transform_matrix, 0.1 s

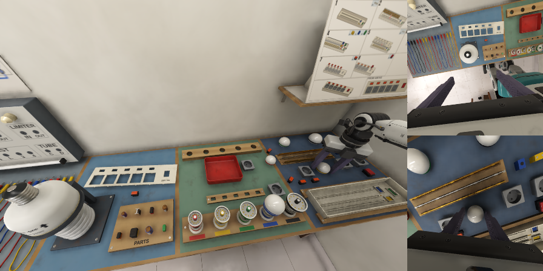R 454 -577 17, 0 0 -100, -46 -89 0, 60. L 268 350 450, 0 0 -100, 0 -100 0, 128. Base. Head -6 43. Camera 152 -8 549, 73 -7 -68, -10 -99 0
right matrix: 0.887 -0.462 0.002 0.454 -0.462 -0.887 0.003 -0.577 0.000 -0.004 -1.000 0.017; gripper: 0.060
left matrix: 1.000 0.001 0.001 0.268 0.001 -1.000 0.000 0.350 0.001 0.000 -1.000 0.450; gripper: 0.128
base: 0.000 0.000 0.000
head: -0.100 0.751

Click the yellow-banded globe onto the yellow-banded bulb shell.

right matrix: 0.887 -0.462 0.003 0.454 -0.462 -0.887 0.003 -0.577 0.001 -0.004 -1.000 0.017; gripper: 0.038
